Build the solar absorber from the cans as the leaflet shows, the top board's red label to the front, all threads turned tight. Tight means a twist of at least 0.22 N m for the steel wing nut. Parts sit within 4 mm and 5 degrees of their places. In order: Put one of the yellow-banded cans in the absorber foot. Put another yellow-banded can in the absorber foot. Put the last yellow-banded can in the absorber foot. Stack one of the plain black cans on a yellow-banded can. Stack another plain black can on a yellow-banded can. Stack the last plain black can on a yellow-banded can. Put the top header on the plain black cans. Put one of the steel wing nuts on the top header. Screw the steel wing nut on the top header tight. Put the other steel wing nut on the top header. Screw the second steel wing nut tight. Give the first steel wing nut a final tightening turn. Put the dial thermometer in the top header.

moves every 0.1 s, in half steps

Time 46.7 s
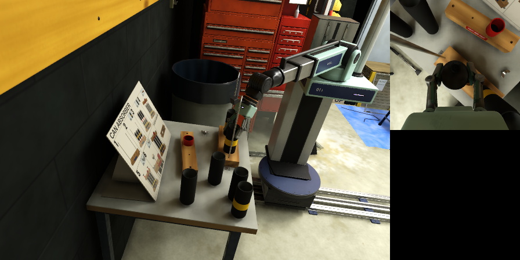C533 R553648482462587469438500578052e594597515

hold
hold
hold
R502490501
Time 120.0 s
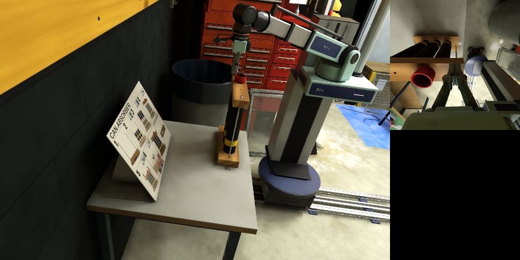C533 R552598529500600500501500600000e574548538

R540500558500450500500
R561500531500450500500
R569500505500448500500
R562500473500448500500
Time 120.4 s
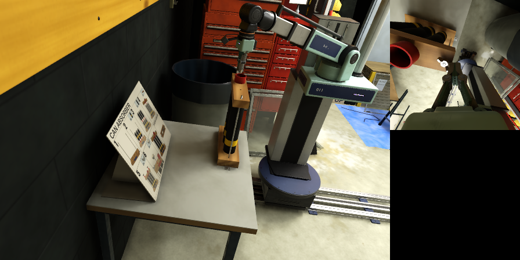C533 R561598534500600500472500596000e581549544

R545500450500448500500
R516500433500448500500
R489500431500448500500
R459500446500448500500
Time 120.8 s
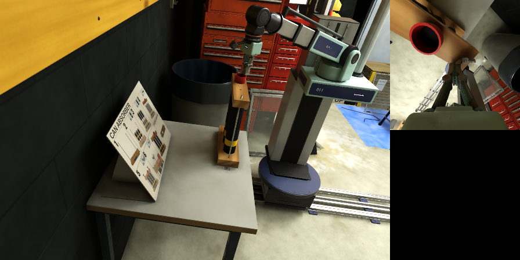C533 R564598524500600500446500584000e585549537

R438500467500448500500
R432500498500448500500
R437500526500450500500
R457500554500450500500
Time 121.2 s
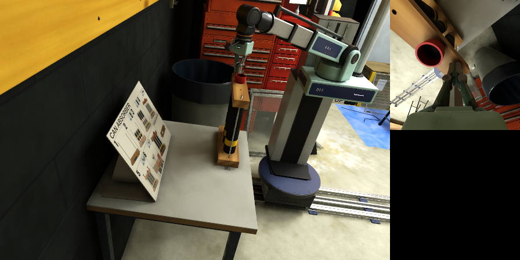C533 R554598523500600500424500565000e576548534

R476500565500452500500
R493500552500464500500
hold
R502500513
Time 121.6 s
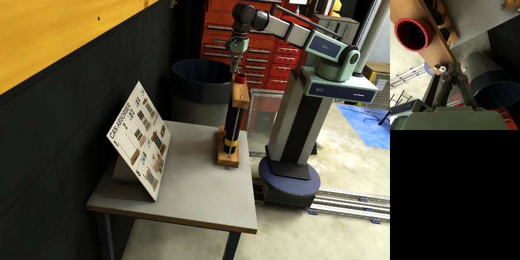C533 R552598531500600500413500549000e574548541

hold
hold
hold
R498488499
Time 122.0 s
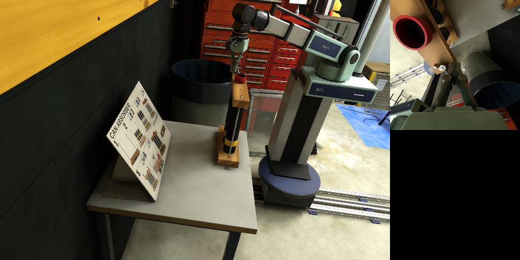C533 R552598531500600500413500549000e574548541

R495480501500500500510
R475484504502496501506
R449502508502492501509
R421530509504486500500
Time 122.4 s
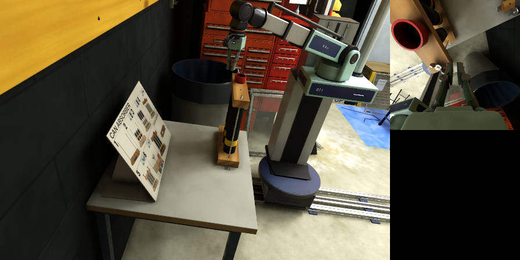C533 R547597532500600501412499547004e571546541

R395556513504482500503
R383572515505480499500
R377578517507480500505
R378580515507480500500
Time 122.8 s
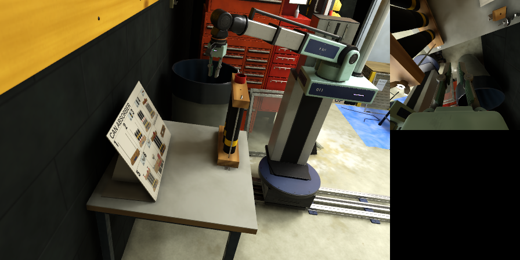C533 R529608534500600504407499537017e554554541

R378582515506480501505
R379580518506480501500
R379580518506478501505
R380580516505478499500
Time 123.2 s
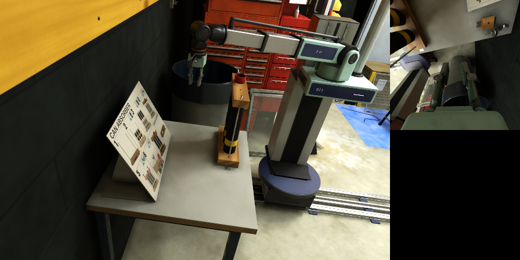C533 R509621536500600508403498525027e535566540

R377580517505478499504
R377580517505480499500
R378580515507480500505
R378580515507480500500
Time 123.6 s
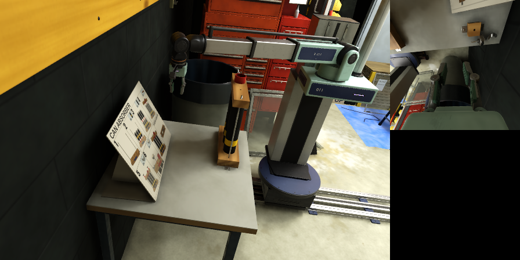C533 R489634539500599511401498514036e515577540

R377582517507480500505
R377580517505480499500
R378582515505480499505
R378580515505478499500
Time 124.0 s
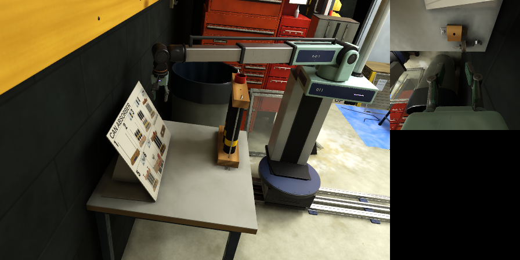C533 R469647541500599514400499502046e495589540

R382580517505480499500
R399578515505484499500
R422574510504488500500
R453560505
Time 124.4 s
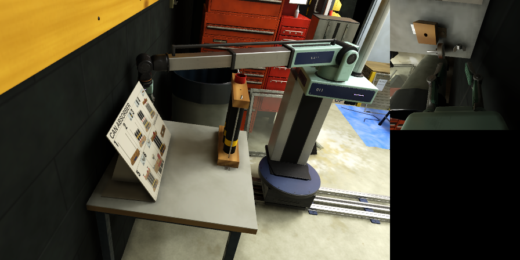C533 R453660543499599517400500493046e478601540

R475544504
R490526501
R497512501
hold
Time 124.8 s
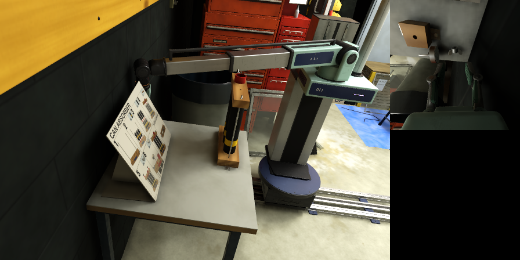C533 R451665543499598518400500492046e476606540

hold
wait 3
R498504499
R498508499
R498518499
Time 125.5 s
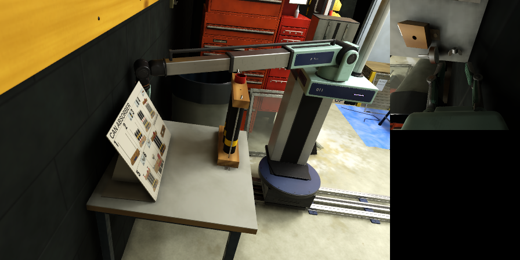C533 R451665543498598518400500492046e476607540

R499528497500498500500
R499536497
R500542496
R501540498
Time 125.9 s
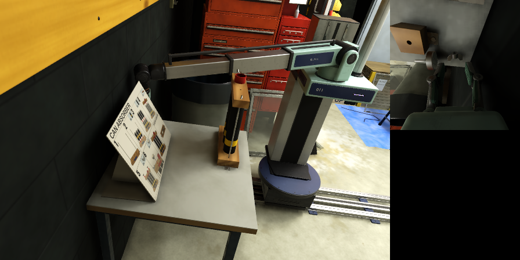C533 R451671543498598518400500492046e475612539

R500536500
R499530502
R499526502
R499522502
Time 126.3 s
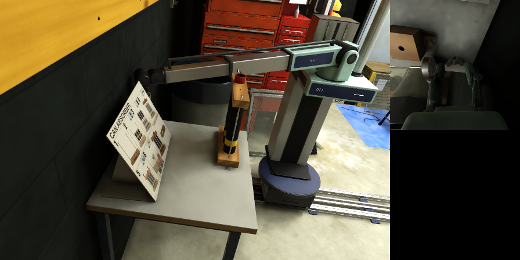C533 R450676543498598518400500492046e475616539

R500514500
R500508500
hold
R500502500500500500460
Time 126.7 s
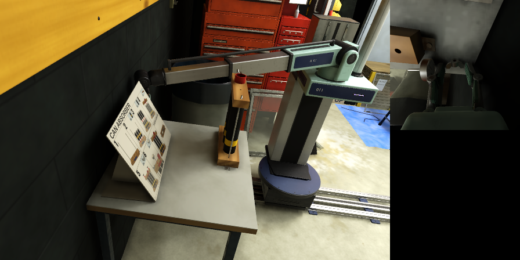C533 R450677543498598518400500492046e475618539

R500502500500500500460
R500502500500500500460
R502500501500500500490
R500500500500500500490
R500500500500500500490
R500500500
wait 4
R500492500
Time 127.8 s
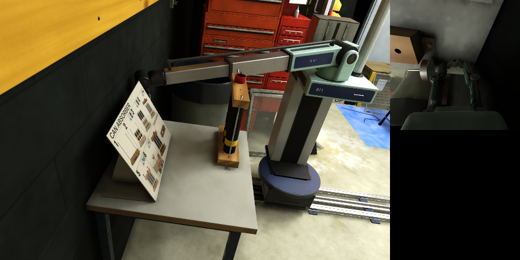C533 R450678543498598517400500492037e475618539

R500480500
R502456501
R504434500
R511416497499496502500
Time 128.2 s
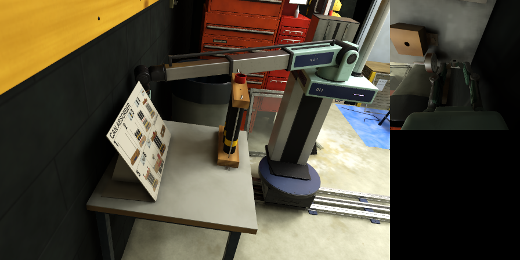C533 R451670543498598517400500491037e476613540

R520404489500492507500
R543400478502482517500
R565400468504472525500
R582398462506466534500
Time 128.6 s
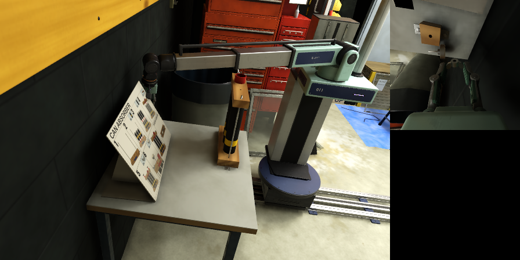C533 R458654539487598517402490481037e486599537

R589400459508464537500
R588398456510464538500
R588400456513464538500
R588398456514464536500
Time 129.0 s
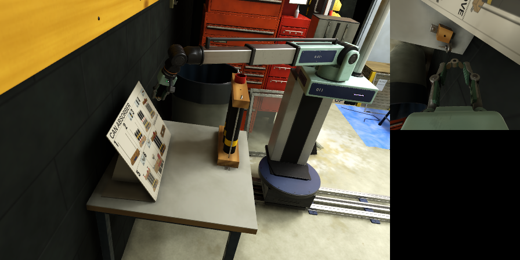C533 R472638533463591518412472461037e513587532

R590400457516466537500
R590400457517466538500
R590400457520468537500
R588400456523468536500
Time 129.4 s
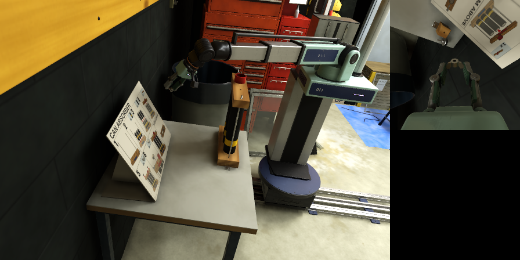C533 R487621526442580517429460442037e540578527

R588398456523470536500
R588398456525472537500
R590398457526474538500
R589402454529474538500
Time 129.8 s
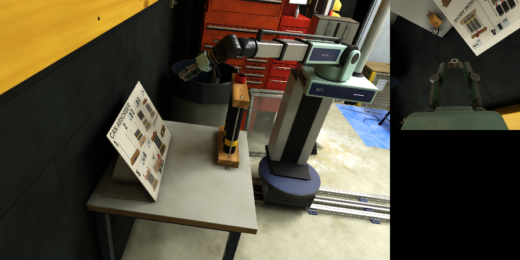C533 R502605519424563516448457426037e563572523

R589408450529476538500
R589420443531478539500
R591434435531480539500
R592452424534482538500
